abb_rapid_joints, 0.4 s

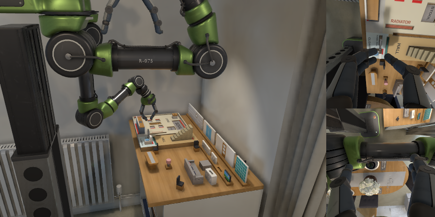R joints 5 80 131 3 109 -3, 243 -239 1590, 0 0 -100, 100 0 0, 126, tips 0 -75 146, 12 74 147, -12 74 147. L joints 39 -9 122 25 -82 143, 393 414 1026, 0 -1 -100, 100 -2 0, 16, tips 0 17 145, 12 -16 146, -12 -16 146. Torso joints 785. Base. Camera 168 -936 1636, 21 90 -37, 97 -22 1
T_ROB_R: MoveAbsJ [4.6,80.2,131.0,3.1,108.8,-2.5], vmax, fine, tool0;
T_ROB_R: g_MoveTo 126.1;
T_ROB_R: Set_thumb [0.0,-74.8,145.6];
T_ROB_R: Set_index [11.5,73.6,146.7];
T_ROB_R: Set_middle [-11.5,73.6,146.7];
T_ROB_L: MoveAbsJ [39.3,-8.7,121.8,25.2,-81.7,143.1], vmax, fine, tool0;
T_ROB_L: g_MoveTo 15.6;
T_ROB_L: Set_thumb [0.0,16.9,145.1];
T_ROB_L: Set_index [11.5,-15.7,146.3];
T_ROB_L: Set_middle [-11.5,-15.8,146.4];
Set_torso [785.2];
Set_base [0.0,0.0,0.0];

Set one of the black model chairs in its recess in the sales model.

T_ROB_R: MoveAbsJ [4.7,80.3,131.0,3.1,108.8,-2.6], vmax, fine, tool0;
T_ROB_L: MoveAbsJ [27.5,-15.3,121.5,17.3,-69.3,147.9], vmax, fine, tool0;
T_ROB_L: g_MoveTo 52.8;
T_ROB_L: Set_thumb [0.0,35.0,145.1];
T_ROB_L: Set_index [11.5,-34.2,146.3];
T_ROB_L: Set_middle [-11.5,-34.3,146.4];
Set_base [0.0,0.1,0.0];
